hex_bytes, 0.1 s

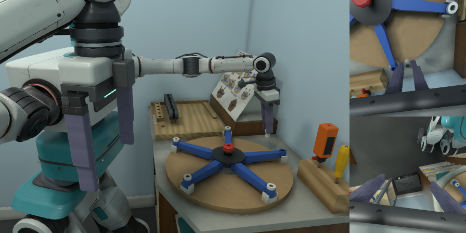R -104 227 368, 0 100 0, 22 0 98, 128. L 362 434 913, 19 98 1, -5 0 100, 22. Base. Camera 1350, 0 39 92, 100 0 0

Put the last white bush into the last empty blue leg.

80080080080080080000077674086B81880385FFFF800800800
